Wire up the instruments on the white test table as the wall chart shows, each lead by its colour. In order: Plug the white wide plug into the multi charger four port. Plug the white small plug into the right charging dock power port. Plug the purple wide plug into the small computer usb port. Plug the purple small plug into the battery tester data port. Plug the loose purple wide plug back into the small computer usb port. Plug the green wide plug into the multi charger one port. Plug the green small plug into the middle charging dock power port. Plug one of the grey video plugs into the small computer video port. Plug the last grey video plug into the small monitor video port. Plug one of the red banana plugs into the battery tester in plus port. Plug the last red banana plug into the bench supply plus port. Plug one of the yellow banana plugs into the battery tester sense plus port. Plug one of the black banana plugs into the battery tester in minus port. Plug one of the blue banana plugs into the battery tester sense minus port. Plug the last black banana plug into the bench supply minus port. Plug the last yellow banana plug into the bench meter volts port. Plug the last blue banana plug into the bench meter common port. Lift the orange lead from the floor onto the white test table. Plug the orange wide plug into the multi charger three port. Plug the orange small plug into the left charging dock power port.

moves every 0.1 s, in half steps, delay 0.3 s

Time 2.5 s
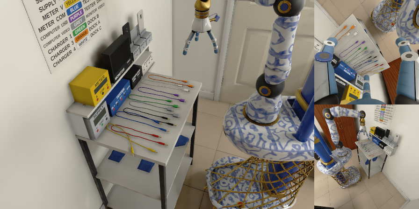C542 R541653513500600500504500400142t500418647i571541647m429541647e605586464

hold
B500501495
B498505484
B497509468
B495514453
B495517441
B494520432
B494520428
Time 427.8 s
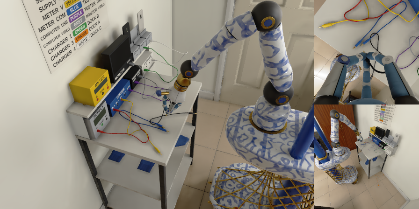C542 R500705464463593505521503598004t500491646i508504646m489506646e582592451

R424512544481554546500e447534524
R428516542480554548500e444538525
R434522537475552547500e443546534
R440526537471550549500e444554542
R445532533467546548500e443560549
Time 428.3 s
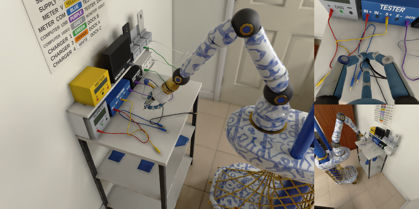C542 R476708475436575516560535572004t500491646i508505646m489506646e568599455

R449538531464542548500e442570554
R452544528461540548500
R454544525460536550500
R460538522464528545500
R468530518470522538500
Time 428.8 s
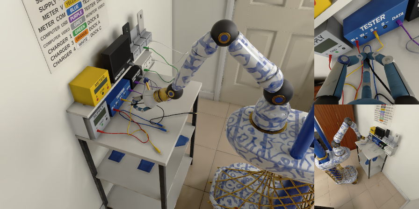C542 R460715485421553531560575528004t500491646i508505646m489506646e554614466

R478520511479514527500
R488510506486508517500e491534524
R495504503493504509500e498520519
Ri480493488m521488486
hold
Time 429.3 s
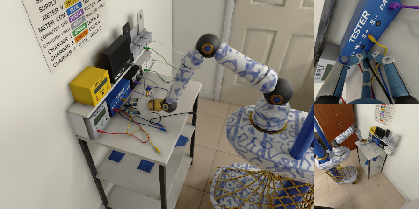C542 R450723491415535539535593492004t500491646i508505646m489506646e544632477

hold
hold
hold
R494502501503500502500
R489502504505500507500
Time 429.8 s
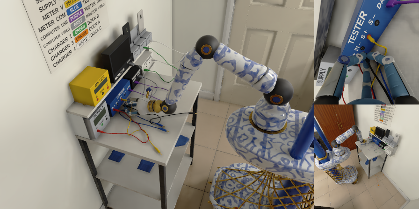C542 R449724491414532539529595486004t500491645i508505646m489506646e544634479

R485502506504500508500
R485502506504500508500
R488502506i481488486m520489487
R489498504
R491498505
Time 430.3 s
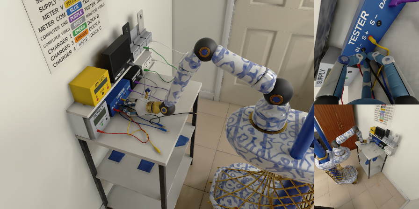C542 R447724492413528540525596489004t500491645i508505646m489506646e543637479

R491500505
R491500505
R489500504t500511493i483492489m517489489
Rt500513493i481491488m518488488
Rt500514492i480490487m519488487
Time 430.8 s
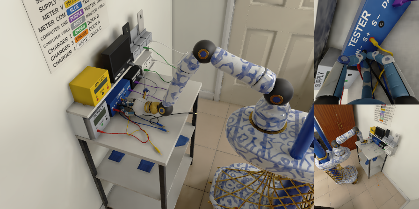C542 R444724493412526540524596489004t500491645i508503646m490507646e542639479

Rt500514492
hold
R496498502t500516490i477488483m523486484
R493498502t500521486i472485477m528483477
R489498504t500522486i471485476m529483477
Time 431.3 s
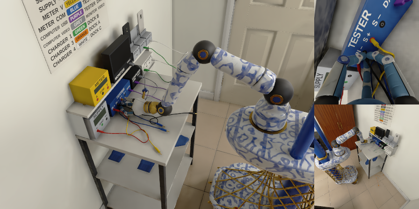C542 R443724494412526540524596489004t500491645i508503646m490507646e541640479

R488498506
R485498506
R483500509m528481476
R481500508
R485502509
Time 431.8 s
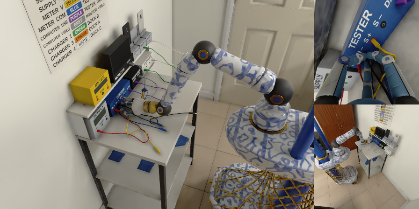C542 R442724494412526540524596489003t500492645i508503645m491508646e541640479

hold
Rm521477480
hold
Rt500517489i471492479m520480481
R495502509t500511493i477496485m514483487
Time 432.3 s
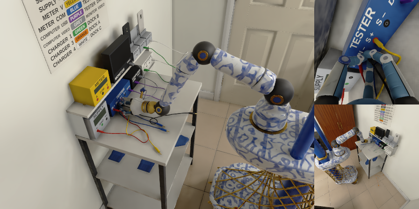C542 R440724493412526540524597489002t500495643i509495644m498512643e541641479

R497502508t500498500i492504497m501491498
R499500504t500488504i506513504m489498504
R500500503t500486504i508514504m486499504
R502500501t500488504m487499503
R502500497t500496502i503509502m490498502
